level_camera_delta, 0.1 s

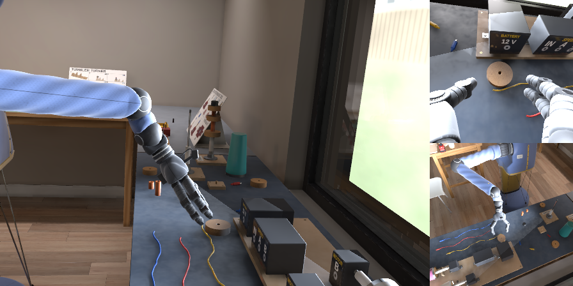R -1 466 1185, 63 77 -9, 1 -12 -99, 100, tips 0 -62 176, 15 61 178, -15 60 178. Base. Camera 529, 2 22 97, 100 -7 0

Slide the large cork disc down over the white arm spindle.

R518487500501488499501t500500500i500500500m500500500 B500500500
